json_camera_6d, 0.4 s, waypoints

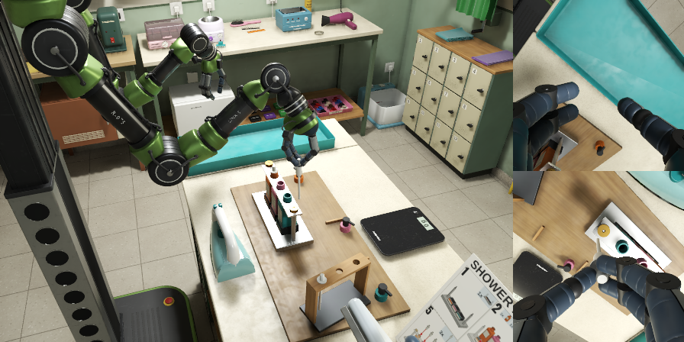R 117 -31 1169, 4 81 59, -89 -24 38, 0, tips 0 -10 146, 12 7 147, -12 7 146. L -152 -287 1587, 4 80 60, 58 -50 64, 36, tips 0 27 145, 12 -26 147, -12 -26 147. Base. Camera 1006, -3 -80 -59
{"right": {"position": [0.117, -0.031, 1.169], "rotation": [-0.450, 0.537, -0.714, -0.892, -0.239, 0.383], "gripper": 0.000, "thumb": [0.000, -0.010, 0.146], "index": [0.012, 0.007, 0.147], "middle": [-0.012, 0.007, 0.146]}, "left": {"position": [-0.152, -0.287, 1.587], "rotation": [-0.815, -0.322, 0.482, 0.579, -0.503, 0.642], "gripper": 0.036, "thumb": [0.000, 0.027, 0.145], "index": [0.012, -0.026, 0.147], "middle": [-0.012, -0.026, 0.147]}, "base": [0.000, 0.000, 0.000]}

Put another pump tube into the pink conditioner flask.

{"right": {"position": [0.075, -0.076, 1.275], "rotation": [-0.262, 0.577, -0.774, -0.965, -0.129, 0.230], "gripper": 0.000, "thumb": [0.000, -0.007, 0.144], "index": [0.012, 0.004, 0.146], "middle": [-0.012, 0.004, 0.146]}, "left": {"position": [-0.152, -0.287, 1.587], "rotation": [-0.815, -0.321, 0.483, 0.579, -0.503, 0.642], "gripper": 0.036, "thumb": [0.000, 0.027, 0.145], "index": [0.012, -0.026, 0.147], "middle": [-0.012, -0.026, 0.147]}, "base": [0.000, 0.000, 0.000]}
